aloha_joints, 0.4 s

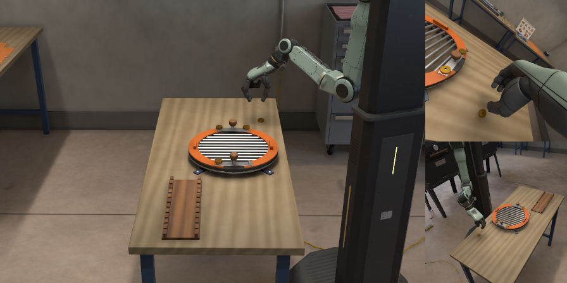R joints -22 2 109 23 -81 -36, 478 260 128, 0 1 -100, 49 87 1, 37, tips 19 28 148, 31 84 150, 9 85 150, -13 48 79. Torso joints 803. Base. Camera -1755 1201 1140, 85 -28 -45, -32 -95 0
[-0.376, 0.028, 1.901, 0.405, -1.410, -0.635, 0.33, 0.019, 0.028, 0.148, 0.031, 0.084, 0.150, 0.009, 0.085, 0.150, -0.013, 0.048, 0.079, 0.803, 0.000, 0.000, 0.000]

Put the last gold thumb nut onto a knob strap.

[-0.263, 0.076, 1.705, 0.550, -1.434, -1.009, 0.33, 0.019, 0.027, 0.148, 0.031, 0.085, 0.150, 0.009, 0.085, 0.150, -0.013, 0.049, 0.079, 0.803, 0.000, 0.000, 0.000]
